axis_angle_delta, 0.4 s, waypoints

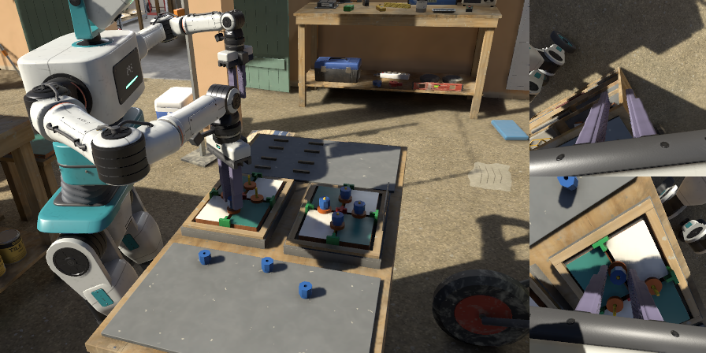R 413 -193 69, 0 0 -100, -59 81 0, 35. L 377 411 126, 0 0 -100, 60 80 0, 29. Camera 556 -1146 659, -6 87 -48, 100 4 -4

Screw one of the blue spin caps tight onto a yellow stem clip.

right position: 0.0 0.0 0.0; rotation: 0.02 0.01 -1.00 6.4; gripper: 0.0
left position: 0.0 0.0 0.0; rotation: 0.09 0.13 0.99 0.1
